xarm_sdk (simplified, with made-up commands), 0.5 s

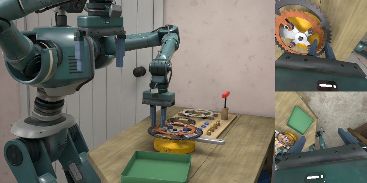R 436 -400 1206, 0 1 -100, -39 -92 0, 110. L 412 49 933, 0 0 -100, -100 0 0, 26. Base. Camera 945 -1261 1339, -42 89 -20, 90 43 1
right.set_servo_cartesian([435.8, -399.9, 1205.7, -179.8, 0.4, -22.7])
right.set_gripper_position(850)
left.set_servo_cartesian([412.0, 48.9, 933.2, -180.0, 0.0, -90.2])
left.set_gripper_position(202)
base.move(0.0, 0.0, 0.0)

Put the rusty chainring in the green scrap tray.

right.set_servo_cartesian([435.8, -400.0, 1205.7, -179.8, 0.4, -22.7])
left.set_servo_cartesian([411.8, 49.1, 930.8, -180.0, 0.0, -90.1])
left.set_gripper_position(14)
